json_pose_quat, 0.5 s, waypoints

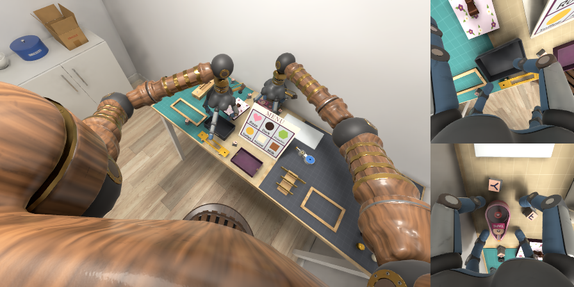R 825 -63 25, 0 0 -100, -41 91 0, 104, tips 0 -62 179, 62 0 179, 0 62 179, -62 0 179. L 600 164 114, 0 0 -100, 0 -100 0, 71, tips 0 46 179, 144 0 159, 0 -45 179, -144 0 159. Camera 100 22 790, 44 15 -88, 32 -95 0
{"right": {"position": [0.825, -0.063, 0.025], "rotation": [0.001, -0.207, 0.978, -0.001], "gripper": 0.104, "thumb": [0.000, -0.062, 0.179], "index": [0.062, 0.000, 0.179], "middle": [0.000, 0.062, 0.179], "ring": [-0.062, 0.000, 0.179]}, "left": {"position": [0.600, 0.164, 0.114], "rotation": [0.000, 1.000, 0.000, -0.001], "gripper": 0.071, "thumb": [0.000, 0.046, 0.179], "index": [0.144, 0.000, 0.159], "middle": [0.000, -0.045, 0.179], "ring": [-0.144, 0.000, 0.159]}}

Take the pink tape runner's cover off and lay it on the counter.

{"right": {"position": [0.825, -0.062, 0.025], "gripper": 0.092, "thumb": [0.000, -0.055, 0.179], "index": [0.055, 0.000, 0.179], "middle": [0.000, 0.055, 0.179], "ring": [-0.055, 0.000, 0.179]}, "left": {"position": [0.604, 0.153, 0.133], "rotation": [0.017, 0.997, -0.033, 0.072], "gripper": 0.072, "index": [0.146, 0.000, 0.158], "middle": [0.000, -0.046, 0.179], "ring": [-0.146, 0.000, 0.158]}}
